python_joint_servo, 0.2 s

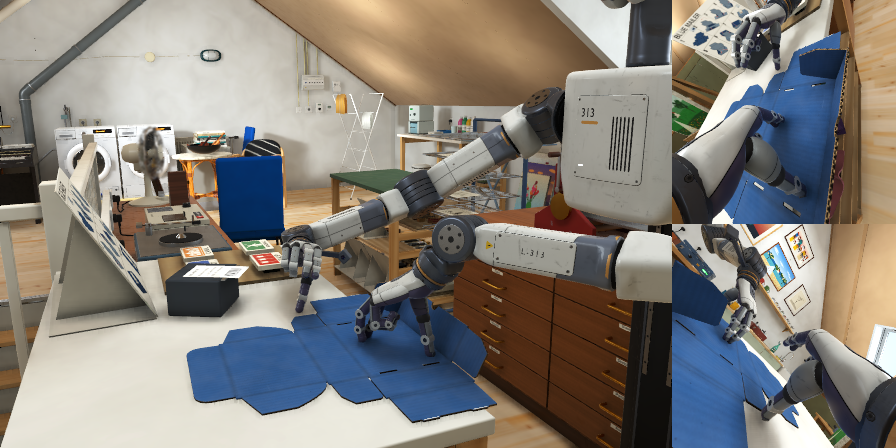R joints 49 33 -51 47 152 -68 -118, 664 -171 910, 37 73 -58, -1 63 78, 96, tips 15 -12 123, 24 106 124, 6 107 125, -10 40 66, -21 39 60. L joints 59 30 -75 95 55 -52 11, 565 11 865, 5 -1 -100, -61 79 -4, 96, tips 15 13 123, 24 -105 124, 6 -106 126, -10 -40 66, -21 -39 60. Torso joints 711. Base. Camera 969 810 1264, -34 -91 -22, -93 36 -3
right.servo_j([0.852, 0.582, -0.886, 0.828, 2.659, -1.180, -2.061])
right.gripper.move(0.096)
right.move_thumb(0.015, -0.012, 0.123)
right.move_index(0.024, 0.106, 0.124)
right.move_middle(0.006, 0.107, 0.125)
right.move_ring(-0.010, 0.040, 0.066)
right.move_little(-0.021, 0.039, 0.060)
left.servo_j([1.029, 0.520, -1.303, 1.650, 0.957, -0.911, 0.186])
left.gripper.move(0.096)
left.move_thumb(0.015, 0.013, 0.123)
left.move_index(0.024, -0.105, 0.124)
left.move_middle(0.006, -0.106, 0.126)
left.move_ring(-0.010, -0.040, 0.066)
left.move_little(-0.021, -0.039, 0.060)
torso.move(0.711)
base.move(0.000, 0.000, 0.000)

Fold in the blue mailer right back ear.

right.servo_j([0.850, 0.565, -0.876, 0.834, 2.640, -1.163, -2.053])
right.move_index(0.024, 0.107, 0.124)
right.move_ring(-0.010, 0.040, 0.067)
right.move_little(-0.021, 0.039, 0.061)
left.servo_j([0.984, 0.551, -1.312, 1.723, 0.775, -0.869, 0.253])
left.move_thumb(0.015, 0.011, 0.123)
left.move_index(0.024, -0.106, 0.124)
left.move_ring(-0.010, -0.041, 0.066)
